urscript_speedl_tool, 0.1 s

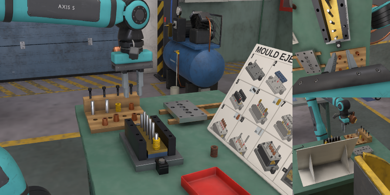R -41 295 872, 1 100 -1, -94 0 -34, 30. Camera 431, 0 34 94, 100 1 0

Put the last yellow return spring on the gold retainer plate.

speedl(in_tool([-0.228, 0.003, 0.056, 0.00, -0.03, -0.09]), a=5)
rq_move(185)
